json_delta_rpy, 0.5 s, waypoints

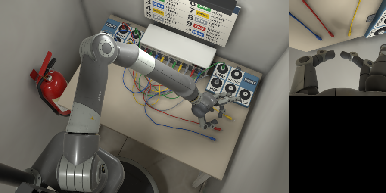R 569 -300 93, 7 -68 -73, 96 -15 23, 14, tips 0 -20 158, 30 124 157, 0 18 160, -30 124 157. Base. Camera 61 -271 1470, 29 21 -93, 52 -85 -3

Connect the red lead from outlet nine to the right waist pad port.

{"arm": {"position": {"x": -8.2, "y": -4.5, "z": -6.6}, "rotation": {"roll": -2.9, "pitch": 4.8, "yaw": 1.9}, "thumb": {"thumb_x": 0.0, "thumb_y": -0.3, "thumb_z": 0.1}, "index": {"index_x": 0.0, "index_y": 0.9, "index_z": -0.3}, "middle": {"middle_x": 0.0, "middle_y": 0.3, "middle_z": 0.2}, "ring": {"ring_x": 0.0, "ring_y": 0.3, "ring_z": -0.2}}}
